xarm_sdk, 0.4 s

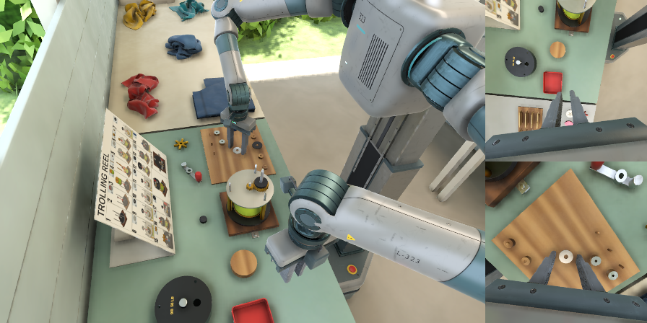R 425 -183 15, 0 0 -100, 68 -73 0, 52. L 452 431 265, 0 0 -100, -97 -25 0, 19. Base. Camera 626 639 874, -18 -65 -74, -97 23 3
right.set_servo_cartesian([424.5, -182.6, 15.5, 179.9, 0.1, 43.2])
right.set_gripper_position(343)
left.set_servo_cartesian([451.7, 430.7, 264.9, -180.0, 0.1, -75.6])
left.set_gripper_position(128)
base.move(0.0, 0.0, 0.0)

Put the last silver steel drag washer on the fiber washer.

right.set_servo_cartesian([424.5, -182.2, 10.5, 180.0, 0.1, 43.2])
left.set_servo_cartesian([451.8, 430.7, 264.9, -180.0, 0.2, -75.6])
